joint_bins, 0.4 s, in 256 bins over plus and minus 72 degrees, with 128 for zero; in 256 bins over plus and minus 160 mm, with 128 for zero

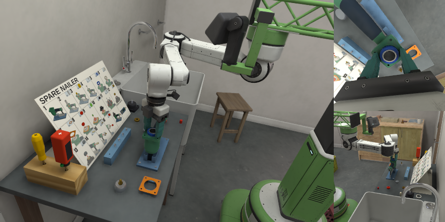R joints 16 92 -94 131 89 -86 51, 653 272 165, 0 0 -100, -89 45 0, 52. Torso joints 405. Base. Camera 465 900 657, 19 -83 -52, -95 -29 11

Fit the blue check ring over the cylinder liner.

128 129 130 128 130 127 128 148 128 128 128 128
